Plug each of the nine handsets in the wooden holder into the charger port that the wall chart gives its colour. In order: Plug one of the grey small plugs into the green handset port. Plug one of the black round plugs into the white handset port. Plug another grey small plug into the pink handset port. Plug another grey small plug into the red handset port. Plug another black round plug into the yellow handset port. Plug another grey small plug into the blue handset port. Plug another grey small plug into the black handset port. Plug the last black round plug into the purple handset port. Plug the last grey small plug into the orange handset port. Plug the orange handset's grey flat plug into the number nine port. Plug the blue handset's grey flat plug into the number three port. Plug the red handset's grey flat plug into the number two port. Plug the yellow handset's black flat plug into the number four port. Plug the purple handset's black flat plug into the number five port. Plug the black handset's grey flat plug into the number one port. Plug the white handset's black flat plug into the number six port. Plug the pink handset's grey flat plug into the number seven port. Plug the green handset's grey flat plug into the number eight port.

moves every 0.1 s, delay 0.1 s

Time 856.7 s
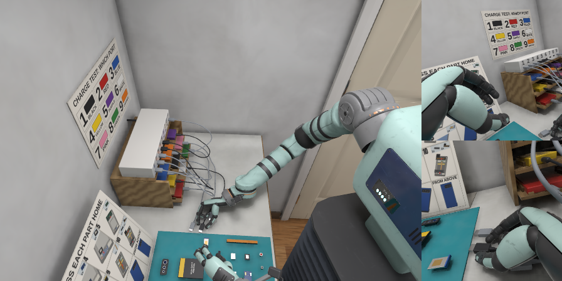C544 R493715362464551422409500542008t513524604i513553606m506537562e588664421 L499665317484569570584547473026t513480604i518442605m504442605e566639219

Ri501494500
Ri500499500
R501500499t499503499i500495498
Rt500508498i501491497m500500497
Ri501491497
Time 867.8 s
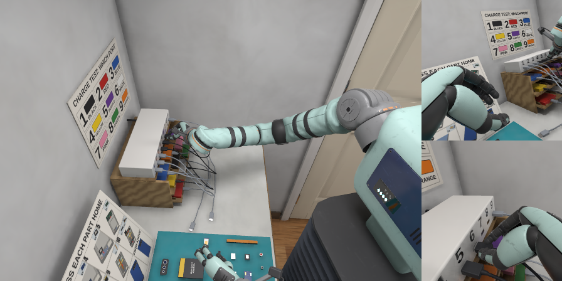C544 R461669427423562513514497599002t512529603i513550605m505537553e561657418 L500665317484569570584547473026t513480604i518442605m504442605e566639219

R496499499
hold
R497499500
R496499500
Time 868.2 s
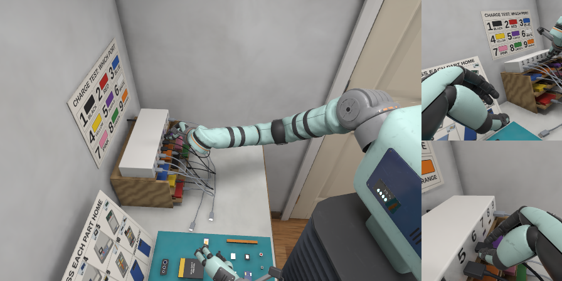C544 R461669427423562513514497599002t512529603i513550605m505537553e561656418 L500665317484569570584547473026t513480604i518442605m504442605e566639219

hold
R496499499t507527486m500501499
R495499500
hold
hold
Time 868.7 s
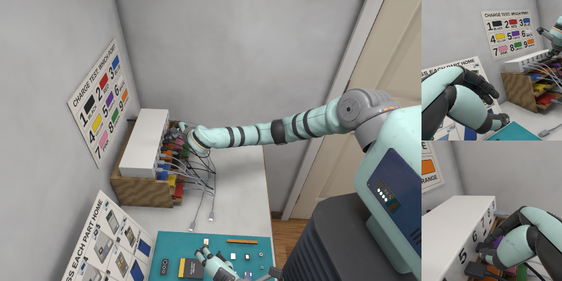C544 R461669427423562513514497599002t511529603i513550605m505538553e561656418 L500665317484569570584547473026t513480604i518442605m504442605e566639219

R495499499
hold
R495500500
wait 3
R497499500500499501500t508525489i506473486
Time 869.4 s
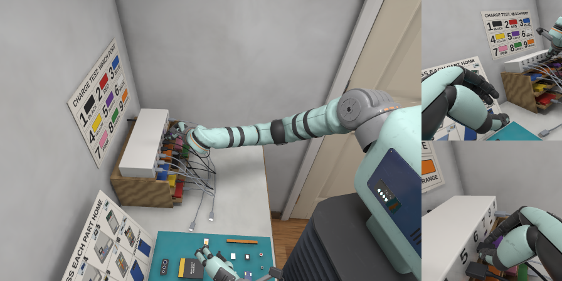C544 R460669427423562514515497599002t511529603i513550605m505538553e560656418 L500665317484569570584547473026t513480604i518442605m504442605e566639219

R498499500500498501500t508521492i505476489
R500500500500498500500t508518493i504480491
R501500499t507516495i503482493
R501500499500499500500t506515495i503484494
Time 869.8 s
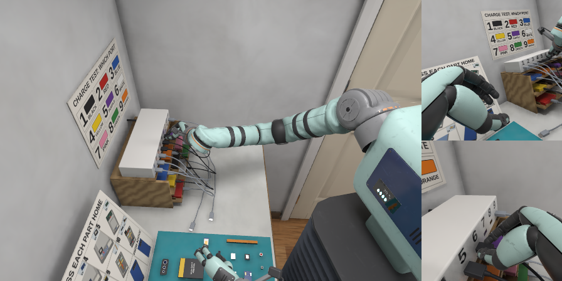C544 R461669427422562512512497599003t514528604i513550605m505538553e562657419 L499665317484569570584547473026t513480604i518442605m504442605e566639219

R502499499t505513496i503485494
Rt504512496
R502499499t503512496i502486494
Rt502511496i501486495
